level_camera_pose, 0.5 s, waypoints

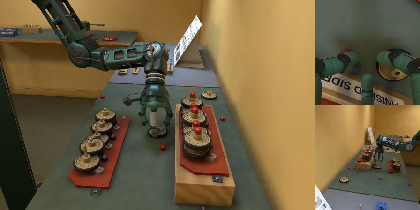R 2 442 687, 3 100 -2, 8 2 100, 32, tips 0 -24 152, 21 12 152, -21 12 153. Base. Camera 500, 1 46 89, 100 -2 0
R500611422503600498508502600032t500500500i500500500m500500500 B500500500

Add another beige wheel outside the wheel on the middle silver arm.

R502610438500600499473500596032i499500500
